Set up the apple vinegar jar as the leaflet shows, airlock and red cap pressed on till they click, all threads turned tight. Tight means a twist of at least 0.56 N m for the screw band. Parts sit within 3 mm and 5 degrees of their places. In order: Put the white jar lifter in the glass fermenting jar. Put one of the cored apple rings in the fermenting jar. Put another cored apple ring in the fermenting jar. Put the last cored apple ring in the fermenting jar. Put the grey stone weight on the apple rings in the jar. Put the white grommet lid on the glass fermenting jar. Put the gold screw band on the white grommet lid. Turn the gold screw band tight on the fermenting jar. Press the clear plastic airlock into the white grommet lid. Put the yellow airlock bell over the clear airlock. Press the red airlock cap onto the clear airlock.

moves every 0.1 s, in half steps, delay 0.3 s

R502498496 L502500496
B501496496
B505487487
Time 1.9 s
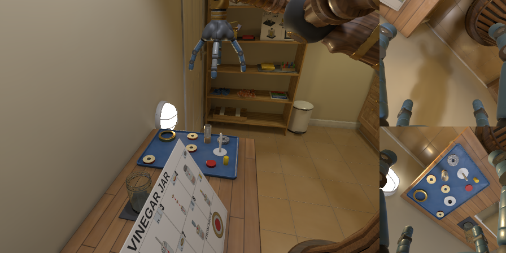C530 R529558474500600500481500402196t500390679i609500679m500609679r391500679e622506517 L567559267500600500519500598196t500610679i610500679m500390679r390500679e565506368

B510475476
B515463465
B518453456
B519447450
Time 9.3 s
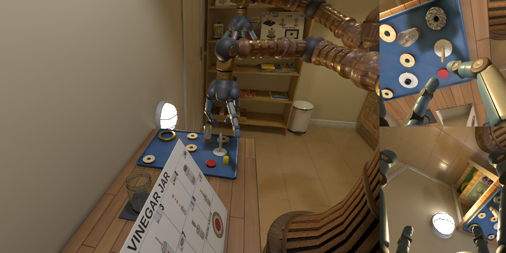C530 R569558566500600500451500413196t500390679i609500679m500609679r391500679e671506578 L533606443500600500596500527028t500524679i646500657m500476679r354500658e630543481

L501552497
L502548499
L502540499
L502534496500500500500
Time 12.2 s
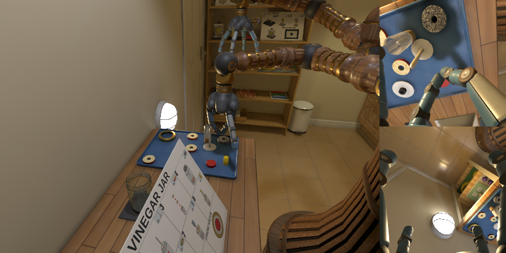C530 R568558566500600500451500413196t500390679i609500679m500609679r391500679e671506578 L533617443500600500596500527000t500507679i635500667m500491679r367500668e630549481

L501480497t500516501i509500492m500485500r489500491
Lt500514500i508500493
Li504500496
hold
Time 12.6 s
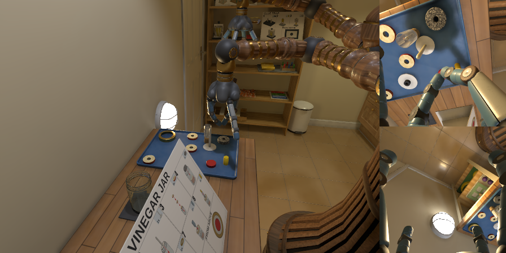C530 R569558566500600500451500413196t500390679i609500679m500609679r391500679e671506578 L533607443500600500596500527001t500510678i638500664m500490678r363500665e630543481

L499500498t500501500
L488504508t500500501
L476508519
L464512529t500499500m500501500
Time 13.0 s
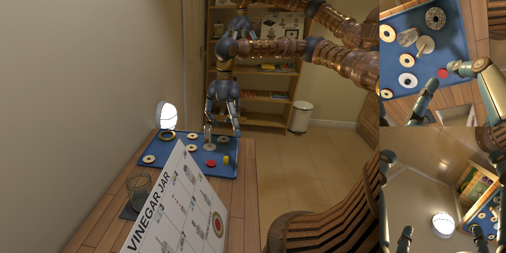C530 R569558566500600500451500413196t500390679i609500679m500609679r391500679e671506578 L533606443500600500596500527028t500524678i645500658m500476679r354500658e630543481

L459514536
L463512530e474502498
L473510521
L487518509
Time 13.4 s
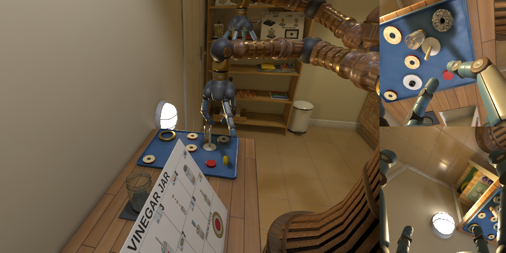C530 R569558566500600500451500413196t500390679i609500679m500609679r391500679e671506578 L528607448500600500596500527028t500524679i646500657m500476679r354500657e626544481

L498530501
L503534498
L503534498
L501532497
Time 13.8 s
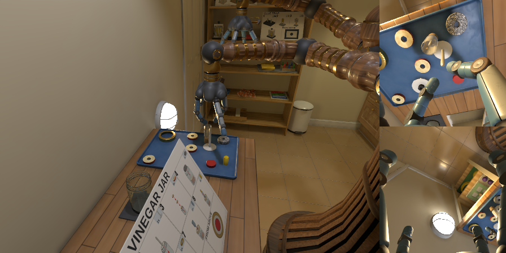C530 R568558566500600500451500413196t500390679i609500679m500609679r391500679e671506578 L522611453500600500596500527027t500523679i646500657m500477679r354500657e622545481

L501526497
L499514496
L502504496
hold
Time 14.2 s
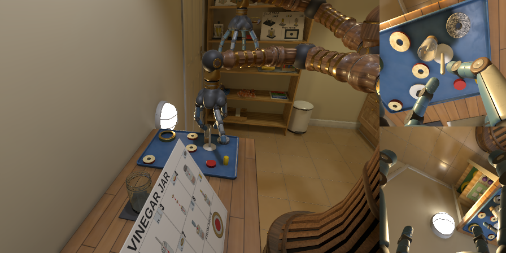C530 R569558566500600500451500413196t500390679i609500679m500609679r391500679e671506578 L522619454500600500596500527027t500523679i646500657m500477679r354500657e623550481

Lt500498500m500502500
Lt500495500m500504500
Lm500505500
Lt500495500m500505500
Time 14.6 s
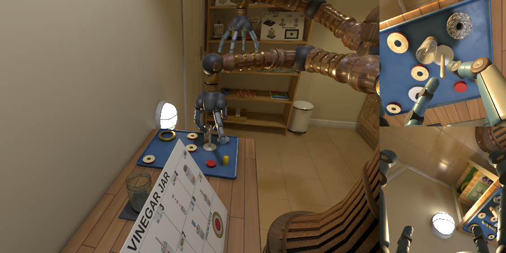C530 R569558566500600500451500413196t500390679i609500679m500609679r391500679e671506578 L522621453500600500596500527027t500523679i646500657m500477679r354500657e623552481

Lt500495500m500505500
Lt500495500m500505500
L501498497t500495500m500505500
Lt500495500m500505500
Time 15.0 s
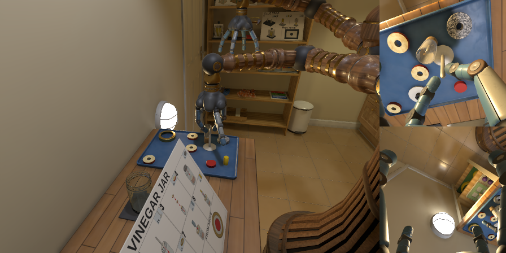C530 R569558566500600500451500413196t500390679i609500679m500609679r391500679e671506578 L522621453500600500596500527018t500518679i646500657m500481679r354500657e623552481

Lt500495500m500506500
Lt500498498i499500501m500505497r501500501
Lt500495496i495500504m500509494r505500504
Lt500491493i492500506m500514490r508500506
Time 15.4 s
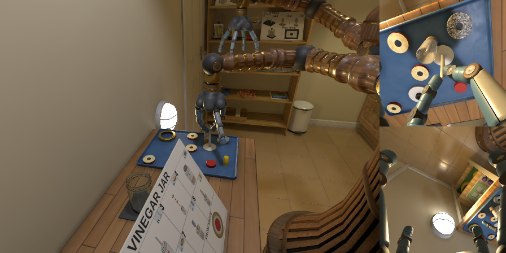C530 R569558566500600500451500413196t500390679i609500679m500609679r391500679e671506578 L522621453500600500596500527008t500513679i646500657m500486680r354500657e623552481

Li492500506m500513492r508500506
Li492500506r508500506
Lt500491495i492500506r508500506
Li492500505r508500505
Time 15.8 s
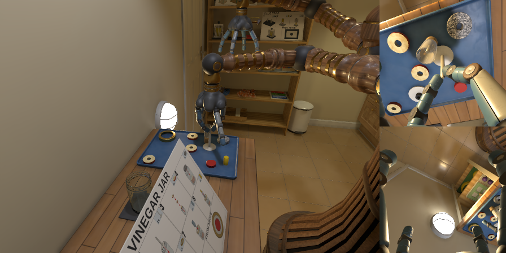C530 R569558566500600500451500413196t500390679i609500679m500609679r391500679e671506578 L522621453500600500596500527005t500512679i642500661m500488679r358500661e623552481

Li492500505r508500505
L501496497i492500505r508500505
L501478497i493500504r507500504e496484501
L501460497i493500504r507500504e493472500
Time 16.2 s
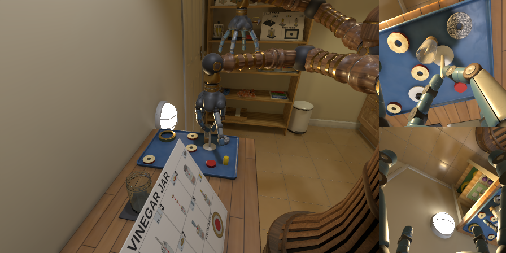C530 R569558566500600500451500413196t500390679i609500679m500609679r391500679e671506578 L522621453500600500596500527005t500512678i632500668m500488678r368500668e623552481

L501452497i493500504r507500504
L502458496
L502476496i494500503r506500503
hold
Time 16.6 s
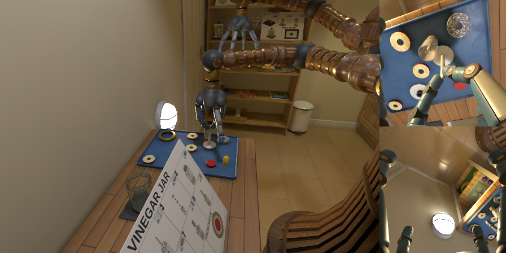C530 R568558566500600500451500413196t500390679i609500679m500609679r391500679e671506578 L522616453500600500596500527005t500512678i623500673m500488678r377500673e623548481

hold
L501498497
L497496495
L476490483
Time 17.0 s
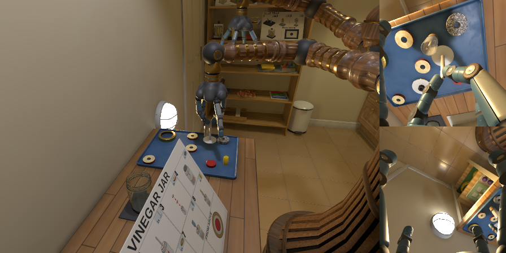C530 R569558566500600500451500413196t500390679i609500679m500609679r391500679e671506578 L522611453500600500596500527005t500512678i617500676m500488678r383500676e623546481

L452482470
L429474457500502500500e417482485
L415468447e399476477
L410466440501502502500e399480473
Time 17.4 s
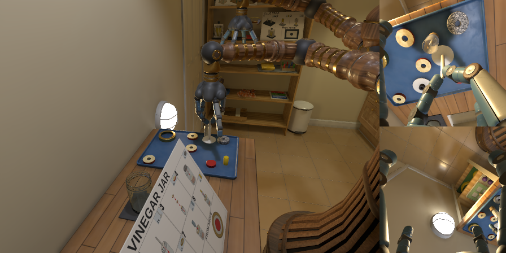C530 R569558566500600500451500413196t500390679i609500679m500609679r391500679e671506578 L520610452500600500596500527005t500512678i616500677m500488678r384500677e620545481

L414464435501502502500e400482467
L419464432501502502500e401480461
L422468430501504502500e408484459
L426466424e407482452
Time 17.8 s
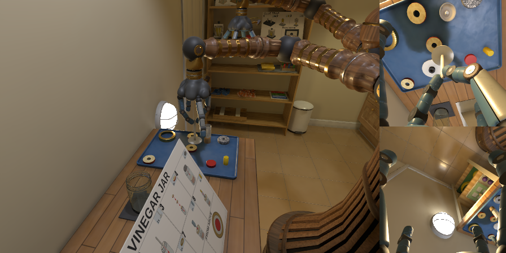C530 R568558566500600500451500413196t500390679i609500679m500609679r391500679e671507577 L502604442500600500597500525005t500512678i616500677m500488678r384500677e600541476

L431466417e416484451
L437466412501502502500e417480446
L445468409501504502500e423482444
L453468404e430484444
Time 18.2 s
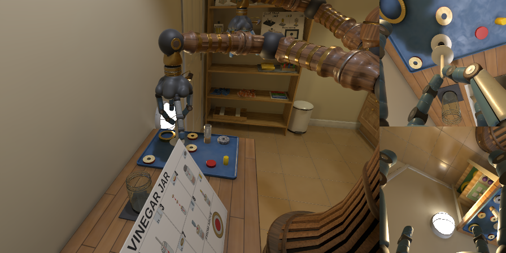C530 R569558566500600500451500413196t500390679i609500679m500609679r391500679e671506578 L485596427501600500597499523005t500512678i616500677m500488678r384500677e580536468

L460470399498502501500e434488443
L465472396e438488441
L468476393501502502500e436490435
L472480393501502502500e439490433
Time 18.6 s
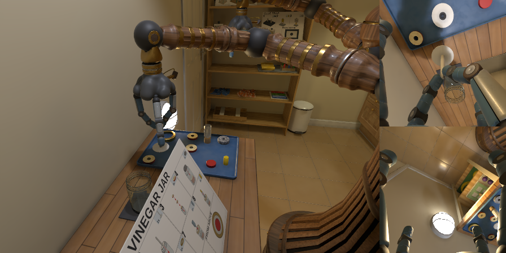C530 R568558566500600500451500413196t500390679i609500679m500609679r391500679e671506578 L472589408500600501598499521005t500512678i616500677m500488678r384500677e563531456

L476486395e446496435
L484498414498502501500e460500450
L491508438
L496506469
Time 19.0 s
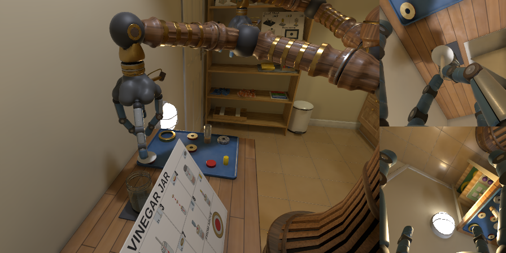C530 R569558566500600500451500413196t500390679i609500679m500609679r391500679e671506578 L464584385501600501598499519005t500512678i616500677m500488678r384500677e549528442

hold
hold
hold
hold
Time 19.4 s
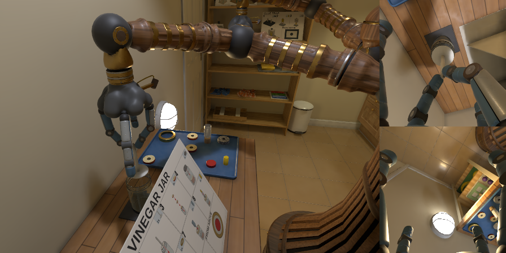C530 R568558565500600500451500413196t500390679i609500679m500609679r391500679e671506578 L461585371500600500598499519005t500512678i616500677m500488678r384500677e543528434

hold
L500516493
L499534491
L498544494
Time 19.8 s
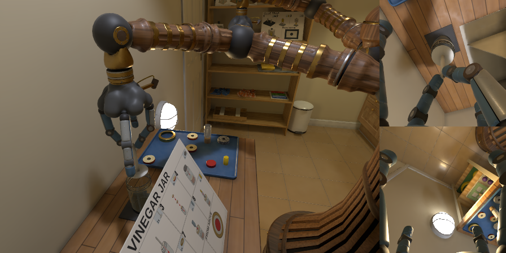C530 R569558566500600500451500413196t500390679i609500679m500609679r391500679e671506578 L461585372500600500598500519005t500512678i616500677m500488678r384500677e543528434

L499548496
L502558496e496532501
L503568498e496534501
L502574499e499538503
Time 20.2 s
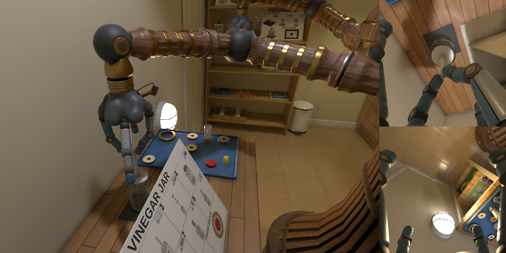C530 R568558566500600500451500413196t500390679i609500679m500609679r391500679e671506578 L460591371500600500598500519005t500512678i616500677m500488678r384500677e542531434

L501572497
L502560499
L502544499
L502524499
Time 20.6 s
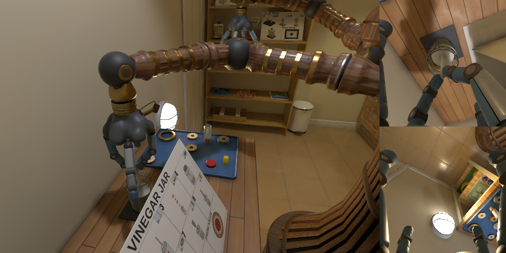C530 R569558566500600500451500413196t500390679i609500679m500609679r391500679e671506578 L460606371500600500598500519005t500512678i616500677m500488678r384500677e542538435

hold
hold
hold
hold
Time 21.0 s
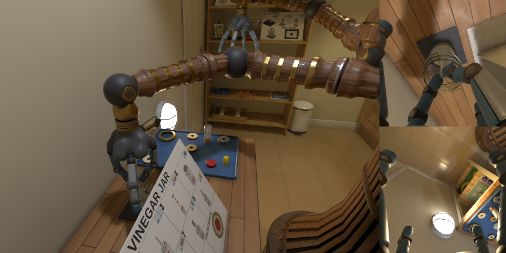C530 R568558566500600500451500413196t500390679i609500679m500609679r391500679e671507577 L460616371500600500598500519005t500512678i616500677m500488678r384500677e542545435

hold
L502500499
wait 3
Lt500495498m500506497
Lt500501500m500501500
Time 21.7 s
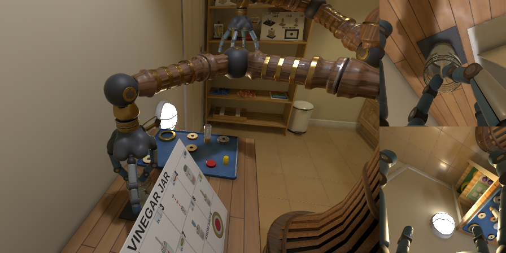C530 R568558566500600500451500413196t500390679i609500679m500609679r391500679e671507578 L460616371500600500598500519005t500512678i616500677m500488678r384500677e542545435

Lm500499500
Lt500502499m500498499
Lm500498499
hold
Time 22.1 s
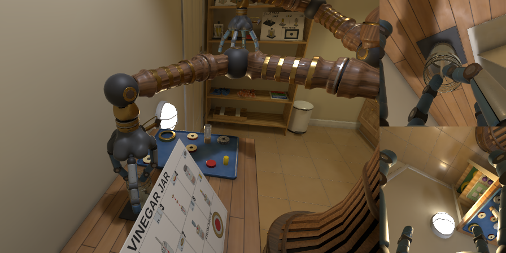C530 R568558566500600500451500413196t500390679i609500679m500609679r391500679e671507578 L460616371500600500598500519007t500513679i616500677m500487679r384500677e542545435

L502492499
L501480497t500501501i511500494r489500494
L502472496i520500489m500499501r483500491
L503470498i520500488r483500490
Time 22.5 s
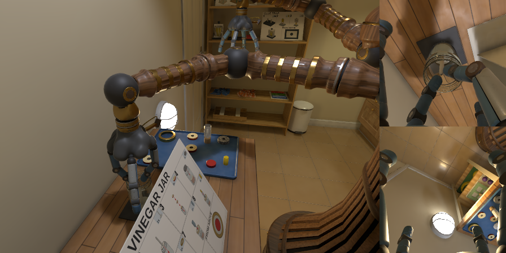C530 R568558566500600500451500413196t500390679i609500679m500609679r391500679e671507578 L460616371500600500598500519010t500515678i616500677m500485678r384500677e542545435

L502478499t500501500i518500488r485500490
L502490499i512500491r487500491
Li509500493
Lr493500494
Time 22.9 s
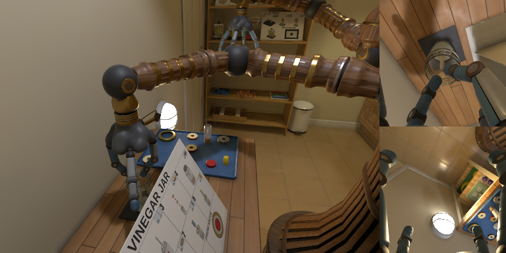C530 R569558566500600500451500413196t500390679i609500679m500609679r391500679e671507578 L460610371500600500598500519012t500516679i634500666m500484679r368500668e542542435

Lr497500497
L501494509t500506500m500494500e501490502
L500484529t500511500i501500499m500489500e507486510
L501482555500498500500t500516500m500484500r499500499
